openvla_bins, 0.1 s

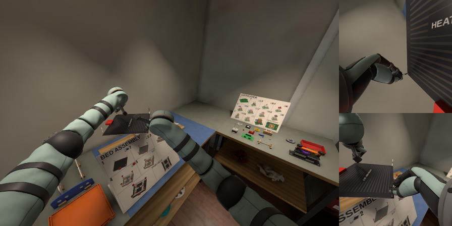R -112 69 555, -60 54 59, 29 -55 79, 0, tips 12 35 104, 18 43 105, 3 43 104. L -338 -16 720, -67 56 48, -23 46 -86, 0, tips 14 -35 105, 18 -43 106, 4 -42 104. Base. Head 5 25. Camera 670, 0 -89 -47

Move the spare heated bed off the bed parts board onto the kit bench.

128 128 128 128 128 128 0 128 128 128 128 128 128 128 128 128 128 128 128 128 128 128 0 128 128 128 128 128 128 128 128 128 147 113 128 128 128
